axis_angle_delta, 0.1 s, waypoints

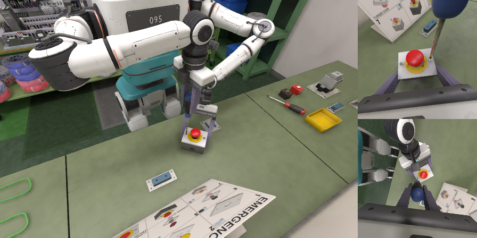R 408 -18 237, 0 0 -100, 100 8 0, 35. L 429 20 31, 40 -44 -81, -74 -67 0, 101. Base. Camera 723 -274 638, -54 37 -76, 53 84 3

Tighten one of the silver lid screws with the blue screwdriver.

right position: 0.1 0.0 0.0; rotation: 0.00 0.00 1.00 50.9; gripper: 0.0
left position: -0.1 0.0 0.1; gripper: 9.1
base: 0.0 0.0 0.0
